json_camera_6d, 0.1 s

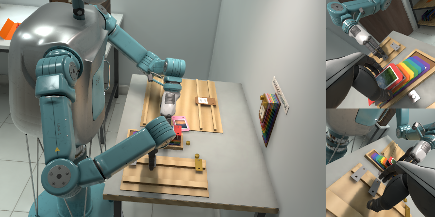R -36 164 1115, -8 82 57, 2 -57 82, 65, tips 15 7 125, 21 87 125, 4 87 125. L 5 72 1229, -8 83 56, 4 -56 83, 55, tips 14 -12 124, 21 -82 125, 4 -83 125. Base. Camera 808, 7 -82 -56
{"right": {"position": [-0.036, 0.164, 1.115], "rotation": [-0.997, -0.079, -0.026, 0.024, -0.565, 0.824], "gripper": 0.065, "thumb": [0.015, 0.007, 0.125], "index": [0.021, 0.087, 0.125], "middle": [0.004, 0.087, 0.125]}, "left": {"position": [0.005, 0.072, 1.229], "rotation": [-0.996, -0.087, -0.010, 0.041, -0.557, 0.830], "gripper": 0.055, "thumb": [0.014, -0.012, 0.124], "index": [0.021, -0.082, 0.125], "middle": [0.004, -0.083, 0.125]}, "base": [0.000, 0.000, 0.000]}

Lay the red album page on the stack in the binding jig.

{"right": {"position": [-0.036, 0.164, 1.115], "rotation": [-0.997, -0.079, -0.026, 0.024, -0.565, 0.824], "gripper": 0.065, "thumb": [0.015, 0.007, 0.125], "index": [0.021, 0.087, 0.125], "middle": [0.004, 0.087, 0.125]}, "left": {"position": [0.004, 0.073, 1.229], "rotation": [-0.997, -0.079, -0.021, 0.026, -0.558, 0.829], "gripper": 0.041, "thumb": [0.015, -0.016, 0.124], "index": [0.021, -0.079, 0.125], "middle": [0.004, -0.082, 0.125]}, "base": [0.000, 0.000, 0.000]}
